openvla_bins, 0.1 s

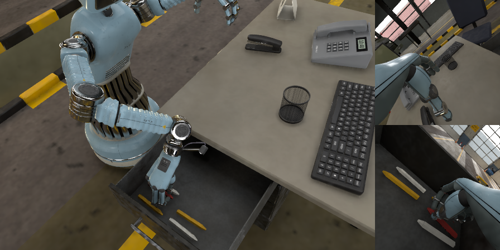R -70 237 991, 13 57 81, -52 74 -43, 7, tips 16 75 126, 25 98 127, 7 99 127, -9 62 67, -21 61 58. L 85 -365 963, 8 64 77, -79 -43 44, 108, tips 16 -23 126, 25 -155 127, 6 -155 127, -11 -156 122, -28 -156 103. Camera 943, -8 -63 -77

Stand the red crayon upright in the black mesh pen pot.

128 126 126 128 128 128 0 128 128 128 128 128 128 128 128 128 128 128 128 128 128 127 128 128 128 128 128 128 255 128 128 128 128 128 128 128 128 128 128 128 128 128 128 128
